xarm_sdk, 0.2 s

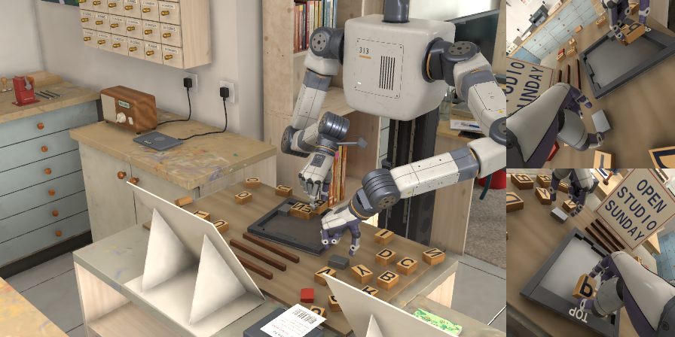R 396 4 73, 0 0 -100, 99 17 0, 25, tips 15 19 124, 15 74 125, 6 45 63, -10 43 55, -22 42 51. L 545 187 63, -4 0 -100, -21 98 1, 33, tips 15 -13 124, 15 -80 125, 6 -44 74, -10 -40 66, -21 -39 60. Base. Camera 1596 930 825, -65 -65 -39, -70 72 -2
right.set_servo_cartesian([395.8, 3.7, 72.9, 179.9, -0.1, 99.6])
right.set_gripper_position(221)
right.move_thumb(15.4, 19.4, 124.3)
right.move_index(15.0, 73.7, 125.4)
right.move_middle(6.3, 45.0, 63.0)
right.move_ring(-10.1, 43.3, 55.4)
right.move_little(-22.2, 42.1, 50.6)
left.set_servo_cartesian([545.1, 187.2, 63.3, 179.6, -2.4, -167.6])
left.set_gripper_position(296)
left.move_thumb(15.3, -13.3, 124.3)
left.move_index(15.2, -79.6, 125.3)
left.move_middle(6.4, -43.8, 73.9)
left.move_ring(-9.9, -40.0, 65.7)
left.move_little(-21.3, -38.8, 59.5)
base.move(0.0, 0.0, 0.0)

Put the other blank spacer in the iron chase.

right.set_servo_cartesian([394.8, 2.7, 69.9, 179.9, -0.1, 99.6])
right.set_gripper_position(84)
right.move_thumb(17.0, 37.6, 120.5)
right.move_index(17.1, 55.5, 121.3)
right.move_middle(6.3, 45.0, 62.9)
right.move_ring(-10.2, 43.6, 55.3)
right.move_little(-21.8, 42.1, 50.5)
left.set_servo_cartesian([545.1, 187.2, 56.3, 179.6, -2.4, -168.1])
left.set_gripper_position(295)
left.move_thumb(14.7, -13.0, 124.3)
left.move_index(15.2, -79.7, 125.3)
left.move_middle(6.5, -43.6, 73.2)
left.move_ring(-10.0, -40.1, 65.9)
left.move_little(-21.0, -38.9, 58.7)
base.move(0.0, -0.1, 0.0)
